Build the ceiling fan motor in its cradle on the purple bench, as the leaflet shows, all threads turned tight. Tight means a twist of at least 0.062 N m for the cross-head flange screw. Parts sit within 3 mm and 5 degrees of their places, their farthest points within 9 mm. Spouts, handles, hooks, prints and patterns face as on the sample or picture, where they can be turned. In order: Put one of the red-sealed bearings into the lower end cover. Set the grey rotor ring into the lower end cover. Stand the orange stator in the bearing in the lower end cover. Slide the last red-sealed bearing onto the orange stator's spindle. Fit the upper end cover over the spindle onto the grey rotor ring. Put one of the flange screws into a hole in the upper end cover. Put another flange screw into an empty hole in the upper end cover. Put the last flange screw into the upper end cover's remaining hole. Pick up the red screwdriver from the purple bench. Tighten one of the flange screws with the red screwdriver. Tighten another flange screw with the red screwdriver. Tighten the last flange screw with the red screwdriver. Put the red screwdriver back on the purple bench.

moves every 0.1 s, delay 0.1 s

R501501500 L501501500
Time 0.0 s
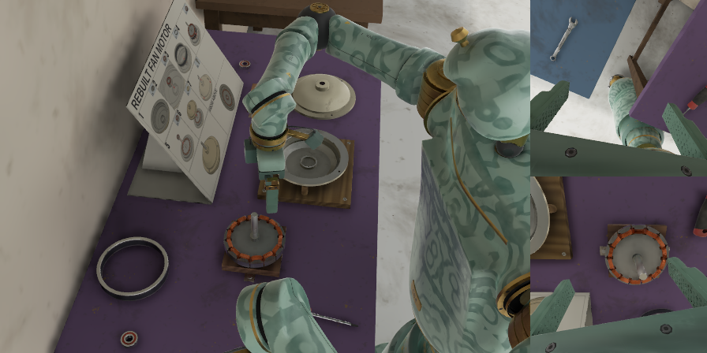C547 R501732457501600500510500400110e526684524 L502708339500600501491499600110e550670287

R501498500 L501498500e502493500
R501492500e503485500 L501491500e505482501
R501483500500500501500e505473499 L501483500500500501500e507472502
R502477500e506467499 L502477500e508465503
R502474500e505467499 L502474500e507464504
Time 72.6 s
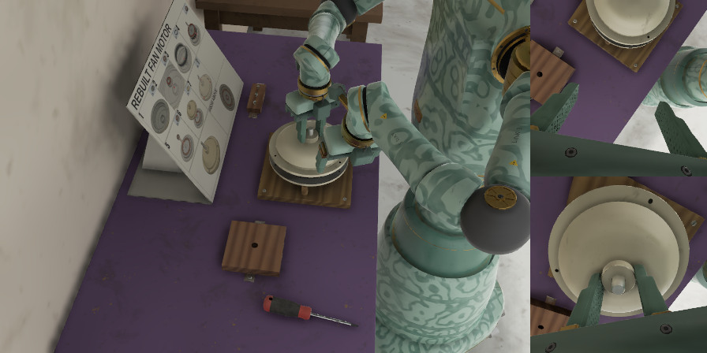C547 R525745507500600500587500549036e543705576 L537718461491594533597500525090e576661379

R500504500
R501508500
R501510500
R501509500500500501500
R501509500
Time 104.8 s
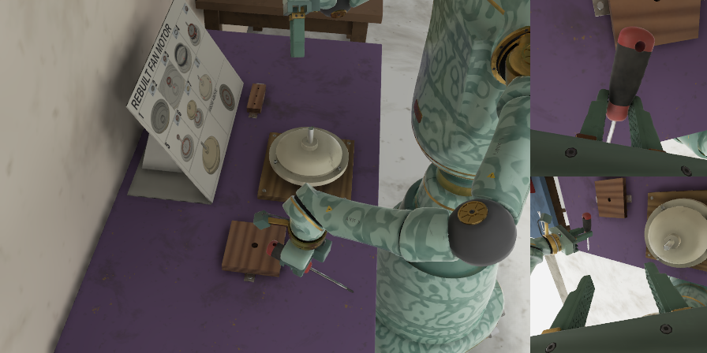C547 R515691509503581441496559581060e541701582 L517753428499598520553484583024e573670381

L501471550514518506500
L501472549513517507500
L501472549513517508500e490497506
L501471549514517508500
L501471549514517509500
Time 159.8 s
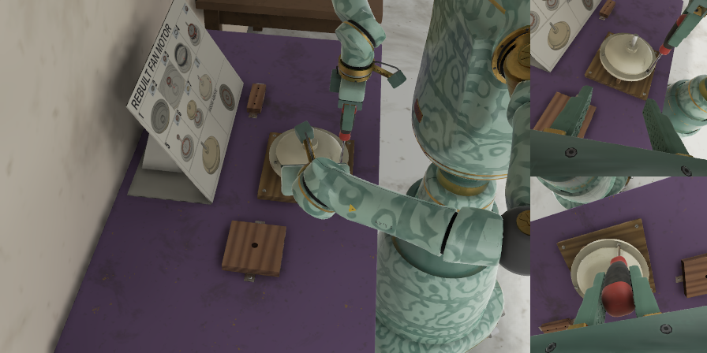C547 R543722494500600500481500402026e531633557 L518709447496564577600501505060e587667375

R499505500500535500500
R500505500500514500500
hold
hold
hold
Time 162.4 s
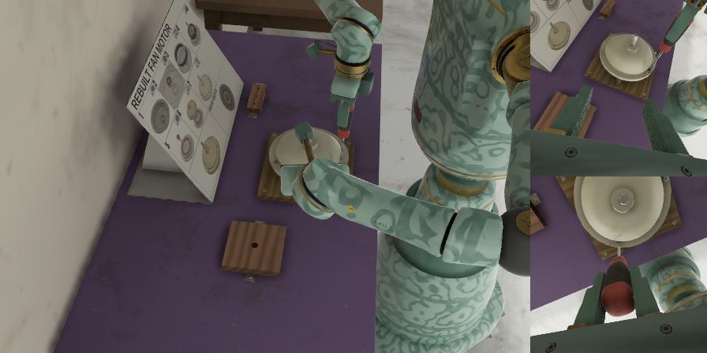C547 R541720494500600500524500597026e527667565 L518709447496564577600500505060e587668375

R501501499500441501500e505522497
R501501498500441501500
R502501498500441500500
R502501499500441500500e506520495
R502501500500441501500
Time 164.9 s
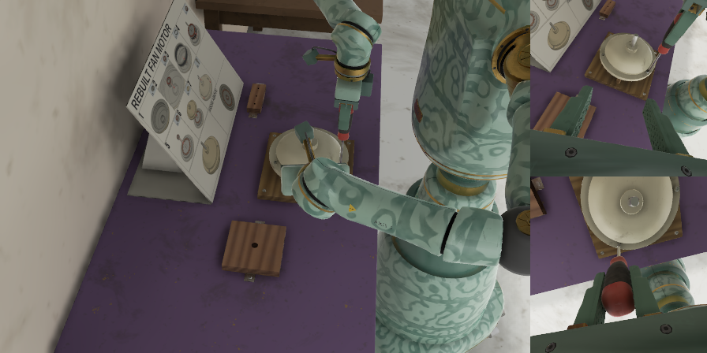C547 R541722494500600500530500595026e527664565 L518709447496564577600500505060e587667375

R502504502500561500500e499482500
R502504501500561500500e500480497
R502504501500561500500e501479495
R502504500500561500500
R502503500500561500500
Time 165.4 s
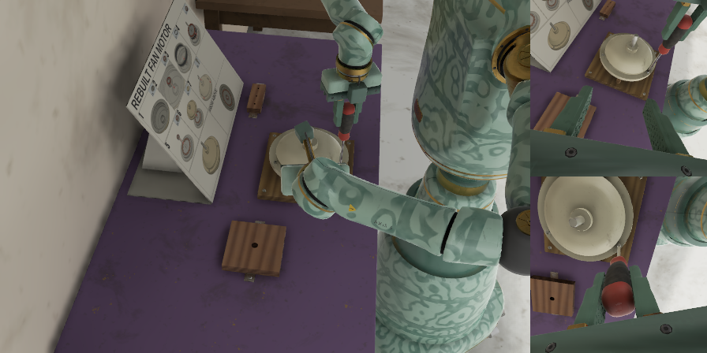C547 R542722495500600500599500515026e527654564 L518709447496564577600501505060e587667375

R502503500500560500500
R502503500500560500500
R502503499500560500500
R501503499500560500500e506480492
R501503499500560500500
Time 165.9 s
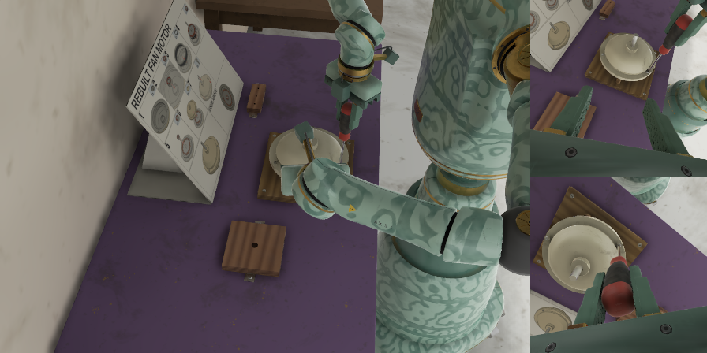C547 R543722494500600500556500417026e529641560 L518709447496564577600500505060e587667375

R500503499500561500500
R500503499500561500500
R500503499500561500500
R499503499500556500500
R499503500500536500500
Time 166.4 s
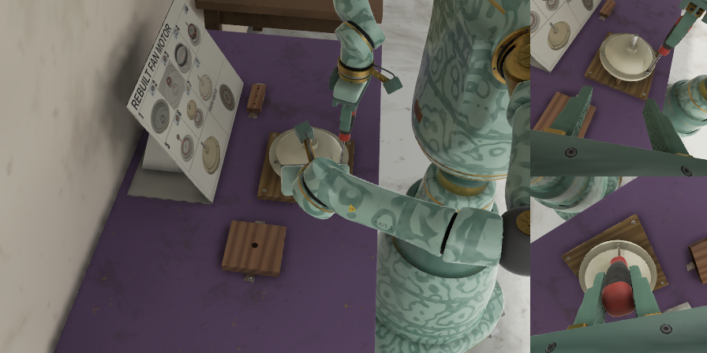C547 R543722493500600500450500413026e533629554 L518709447496564577600501505060e587668375

R500503500500513500500
hold
hold
R500499501500499500500
R501495501500494500500
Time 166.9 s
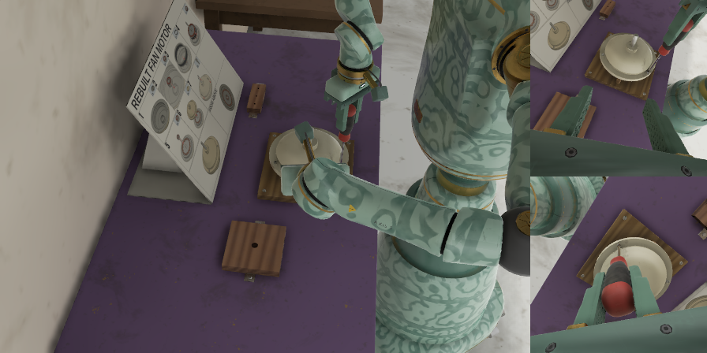C547 R542722493500600500426500433026e535626552 L518709447496564577600500505060e587668375

R501495501500474500500e494509510
R501498502500453500500
R501501502500443500500
R501501502501441500500
R501501502501441500500
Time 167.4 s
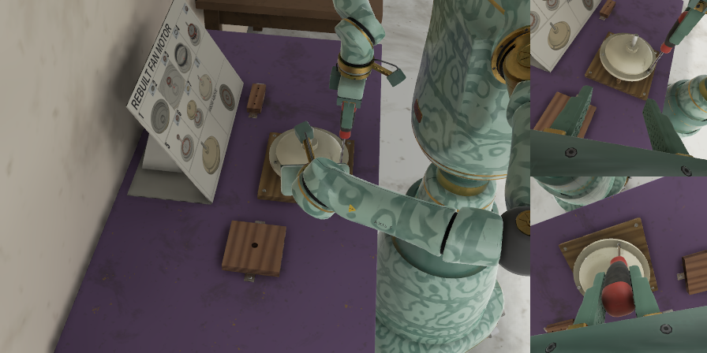C547 R543721494500600500488500401026e532632557 L518709447496564577600500505060e587667375

R501501501500441500500
R499501502500441500500
R499501502500441500500
R499501501500441500500e496522507
R500501501500441500500
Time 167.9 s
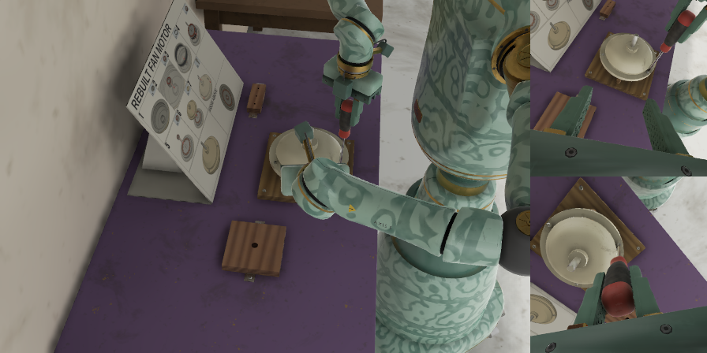C547 R542721495500600500584500446026e528644562 L518709447496564577600500505060e587667375

R499501501500441501500
R498501501500441501500e498522505
R499501500501441500500
R499501499501441500500
R499501499500441501500
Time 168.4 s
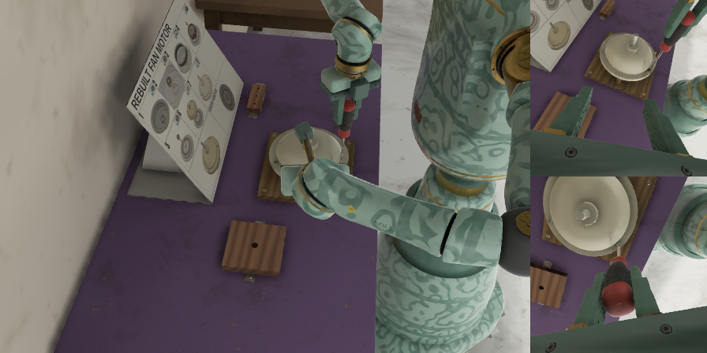C547 R541721495500600500586500552026e526657565 L518709447496564577600500505060e587668375

R499501499500441501500e502523500
R500501499500441500500
R500502498500441500500
R500502498500442500500
R500501498500441501500e504521496
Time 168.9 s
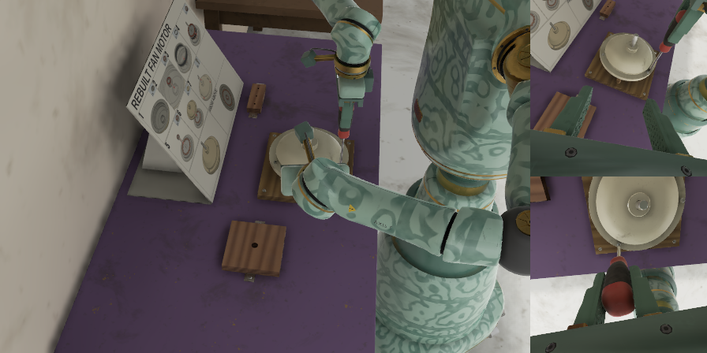C547 R541721494500600500491500600026e527668565 L518709447496564577600500505060e587667375

R501501499500441501500
R502501499500441500500
R502501499501441500500e505519495
R502501499500441501500
R503501499500441500500
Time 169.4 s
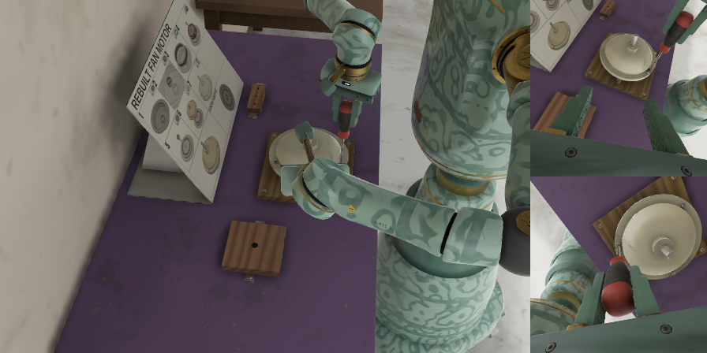C547 R541721494500600500406500535026e530680564 L518709447496564577600500505060e587668375

R503501500501441500500
R502501501500440500500
R502502501500445500500
R501506501500466500500
R500509500500492501500
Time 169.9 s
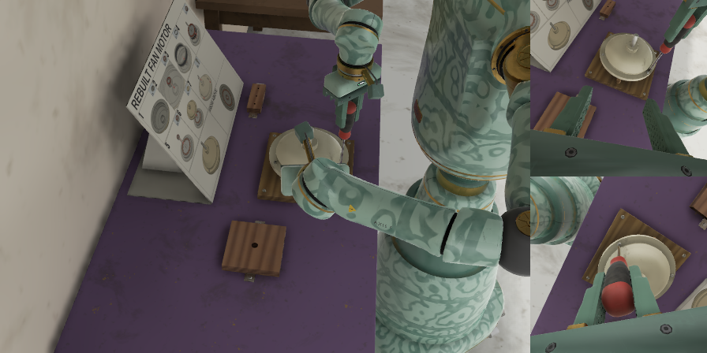C547 R542721494500600500423500437026e534689562 L518709447496564577600501505060e587668375

R500507500500523500500
R499503500500547500500
R498503500500558500500
R498503500500560499500e492479503
R499503500500561499500
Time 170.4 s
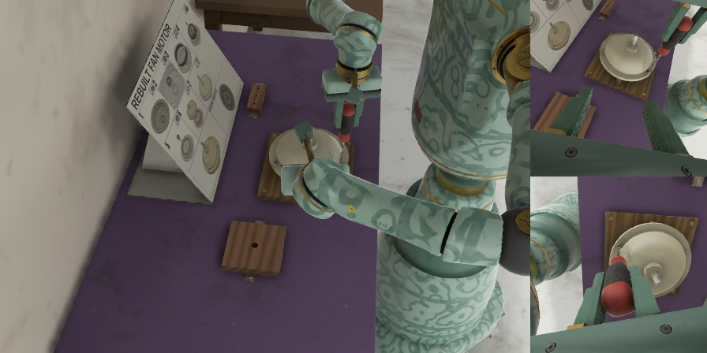C547 R542723493500600499400500496026e532685563 L518709447496564577600501505060e587668375

R499503501500561500500
R499503501500560500500e494480503
R499503501500561499500
R500503502500561500500
R501503502500561500500e496480502
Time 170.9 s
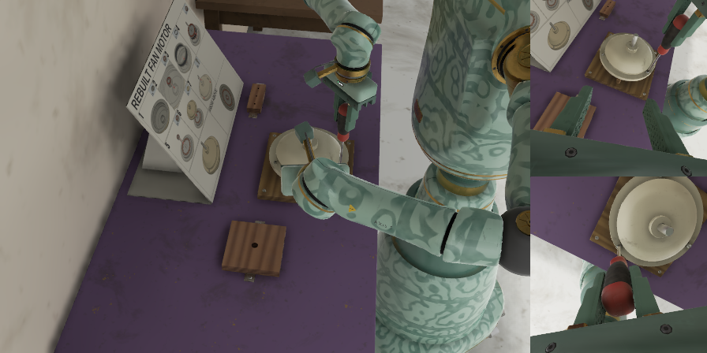C547 R541723494500600500453500588026e528675565 L518709447496564577600500505060e587668375

R501503502500561500500
R501503502500560499500
R501503502500560499500
R502503502500560499500e499482499
R502503501500561500500
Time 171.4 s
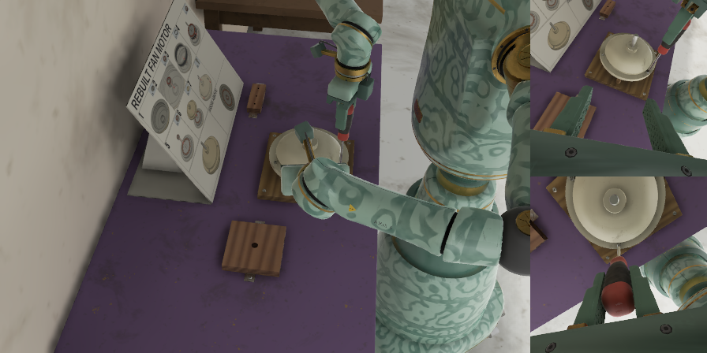C547 R541723495500600500559500580026e527663565 L518709447496564577600501505060e587667375

R502503501500560500500
R502503501500560499500
R502503500500560500500
R503503500500560500500e501480496
R502503500499561500500
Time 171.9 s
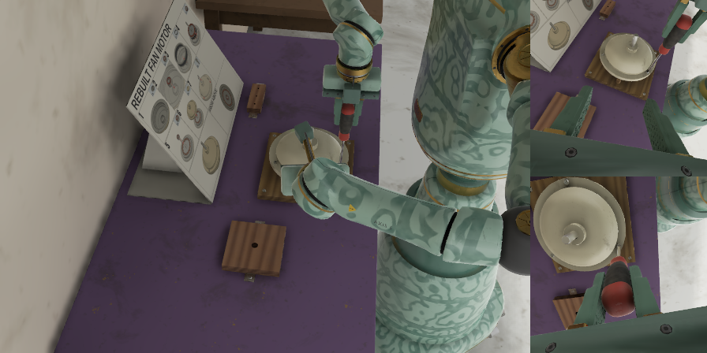C547 R542722495500600500600500493026e527651564 L518709447496564577600500505060e587667375

R502503499499561500500
R501503499500560500500
R501503498500560500500
R501503498500561500500
R500503498500561500500e507479489
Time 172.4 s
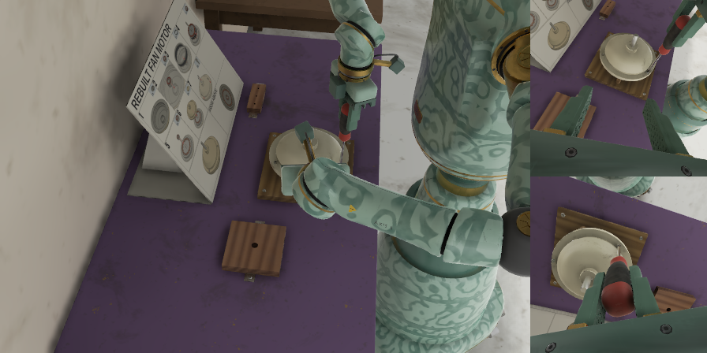C547 R543722494500600500526500404026e529640560 L518709447496564577600501505060e587668375

R500503499499561500500
R500503499500560500500
R499503499500556500500
R499503499500535500500
R500503500500513500500
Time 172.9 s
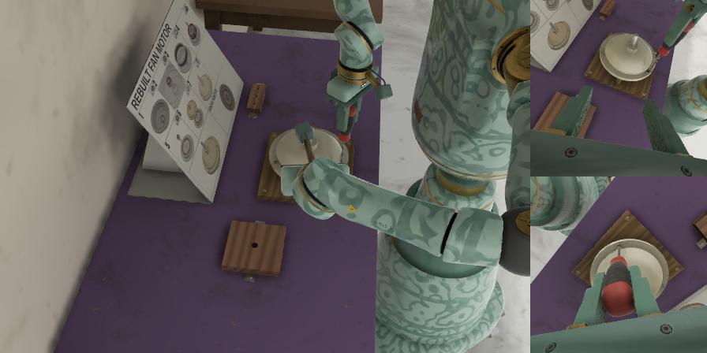C547 R542722493500600500429500430026e534628553 L518709447496564577600500505060e587668375

hold
hold
R500499501500499500500
R500495501500494500500
R501495501500474500500
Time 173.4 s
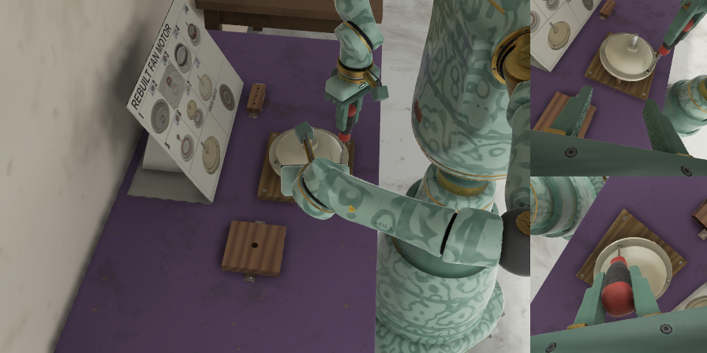C547 R542722493500600500426500433026e535627553 L518709447496564577600500505060e587668375

R502499501500453500500
R501501502500443500500
R501501502501441500500e490524513
R500501502501441500500
R500501502500441500500
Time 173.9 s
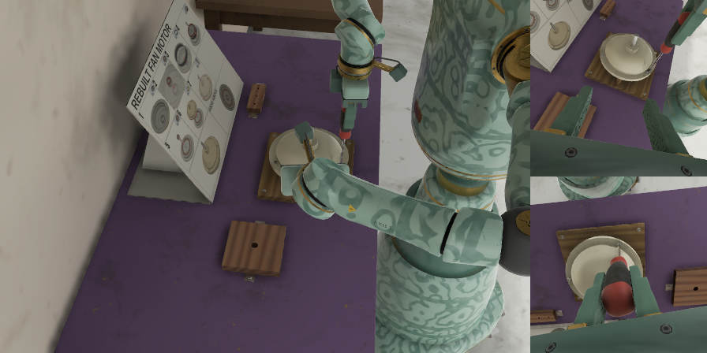C547 R543721494500600500499500400026e530636558 L518709447496564577600501505060e587667375

R500501502500441500500
R500501502500441500500
R499501501500441500500
R499501501500441501500
R499501501500441501500e498522505
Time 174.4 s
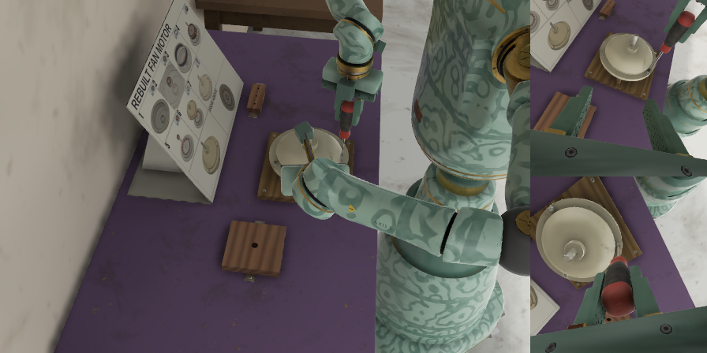C547 R542721495500600500594500466026e527648563 L518709447496564577600500505060e587667375

R499501501501441500500
R498501500501442500500
R498501499500441500500e500521502
R499501499500441500500
R499501499500441501500
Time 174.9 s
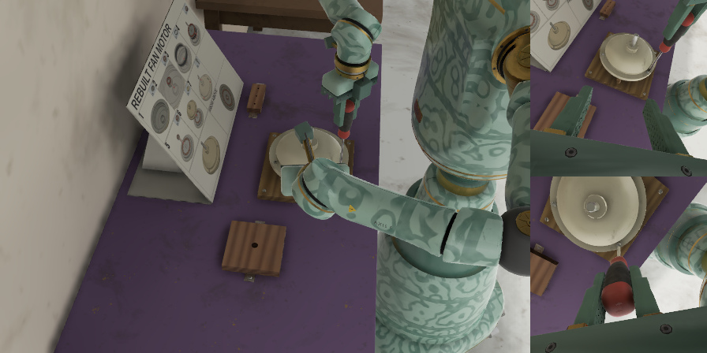C547 R541721495500600500572500569026e527660565 L518709447496564577600500505060e587667375

R500501498500441501500e502521499
R500501498500441500500
R500501498500441500500
R501501498500440500500e504520497
R502501499500441501500
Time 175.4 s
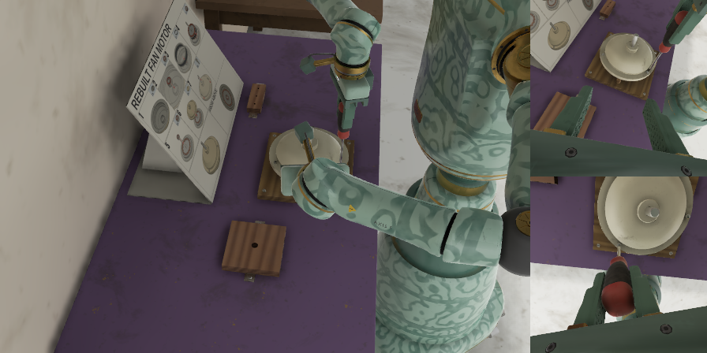C547 R541721494500600500469500595026e528671565 L518709447496564577600500505060e587667375

R502501499500441501500e505520496
R502501499500441500500
R502501499501441500500e507520495
R502501500501441500500
R503501500500441500500
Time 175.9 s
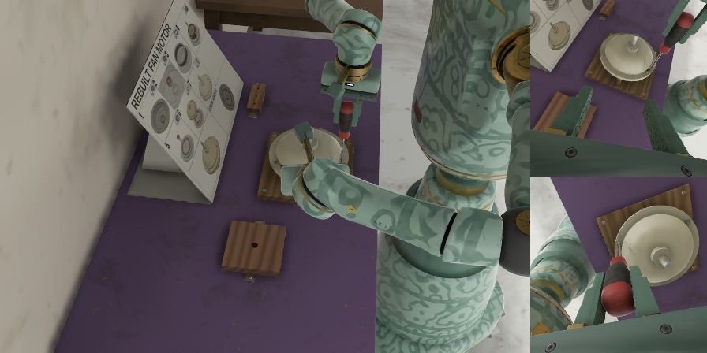C547 R541721493500600500403500525026e531683563 L518709447496564577600500505060e587667375

R502501500500441500500e504511498
R502502501500445501500
R502506501500465500500
R501509500500492500500
R499507500500523500500
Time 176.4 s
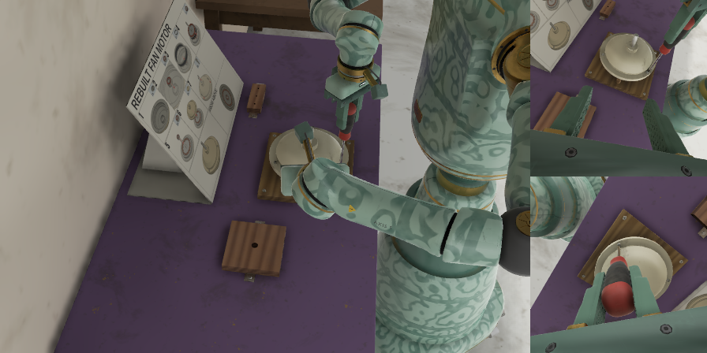C547 R542722494500600500425500434026e534691562 L518709447496564577600500505060e587667375

R499503500500548500500
R498503500500558500500e492481504
R498503500500561499500
R498503501500561500500
R499503501500561500500e492479503
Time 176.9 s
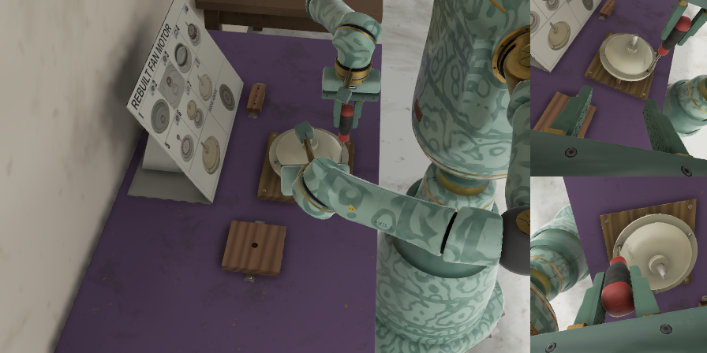C547 R541723493500600499402500518026e532684563 L518709447496564577600501505060e587667375

R499503501500561500500
R499503501500560500500
R500503502500560499500e496480502
R500503502500561500500
R501503502500560500500
